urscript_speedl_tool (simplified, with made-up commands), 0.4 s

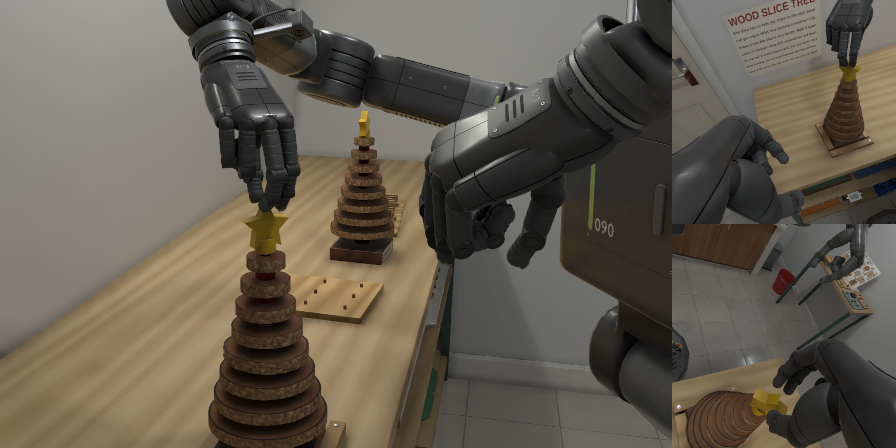R -72 187 764, 0 100 0, 50 0 -87, 24, tips 15 27 124, 24 66 125, 6 66 125, -10 40 66, -22 39 60. L 104 160 502, 7 91 40, 99 0 -16, 20, tips 15 -22 124, 15 -71 126, 7 -43 74, -10 -40 66, -22 -39 60. Base. Camera 432, 0 27 96, 100 -1 0

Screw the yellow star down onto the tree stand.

right: speedl(in_tool([0.000, 0.001, 0.049, 0.00, 0.01, 0.03]), a=5)
right: rq_move(192)
right: set_thumb([0.000, 0.000, 0.000])
right: set_index([0.000, 0.000, 0.000])
right: set_middle([0.000, 0.000, 0.000])
right: set_ring([0.000, 0.000, 0.000])
right: set_little([0.000, 0.000, 0.000])
left: speedl(in_tool([-0.001, 0.000, 0.000, 0.00, 0.00, 0.00]), a=5)
left: rq_move(202)
left: set_thumb([0.000, 0.000, 0.000])
left: set_index([0.000, 0.000, 0.000])
left: set_middle([0.000, 0.000, 0.000])
left: set_ring([0.000, 0.000, 0.000])
left: set_little([0.000, 0.000, 0.000])
set_base([0.000, 0.000, 0.000])
